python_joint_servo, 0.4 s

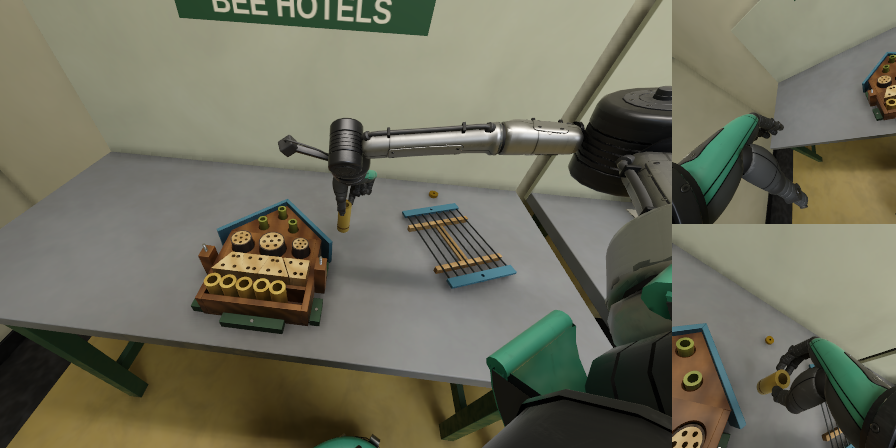R joints 103 62 -108 115 52 -85 103, 505 -291 126, 0 1 -100, 71 -70 0, 23, tips 15 29 124, 24 66 125, 6 67 125, -10 42 56, -22 42 51. L joints 107 85 -61 117 94 -91 24, 410 331 396, 0 0 -100, -99 16 0, 96, tips 15 12 123, 21 -106 124, 4 -106 125, -13 -107 122, -28 -104 102. Torso joints 273. Base. Head -28 39. Camera 117 -41 511, 62 -37 -69, -47 -88 5
right.servo_j([1.802, 1.081, -1.877, 2.002, 0.909, -1.482, 1.789])
right.gripper.move(0.023)
right.move_thumb(0.015, 0.029, 0.124)
right.move_index(0.024, 0.066, 0.125)
right.move_middle(0.006, 0.067, 0.125)
right.move_ring(-0.010, 0.042, 0.056)
right.move_little(-0.022, 0.042, 0.051)
left.servo_j([1.862, 1.478, -1.068, 2.041, 1.646, -1.589, 0.427])
left.gripper.move(0.096)
left.move_thumb(0.015, 0.012, 0.123)
left.move_index(0.021, -0.106, 0.124)
left.move_middle(0.004, -0.106, 0.125)
left.move_ring(-0.013, -0.107, 0.122)
left.move_little(-0.028, -0.104, 0.102)
torso.move(0.273)
base.move(0.000, 0.000, 0.000)
head.move(-0.494, 0.684)

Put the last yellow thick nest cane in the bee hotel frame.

right.servo_j([1.920, 1.020, -1.787, 2.165, 1.073, -1.708, 1.885])
right.gripper.move(0.008)
right.move_thumb(0.016, 0.040, 0.120)
right.move_index(0.023, 0.060, 0.123)
right.move_middle(0.006, 0.061, 0.123)
right.move_little(-0.021, 0.042, 0.051)
left.servo_j([1.861, 1.478, -1.069, 2.041, 1.645, -1.587, 0.426])
head.move(-0.493, 0.683)
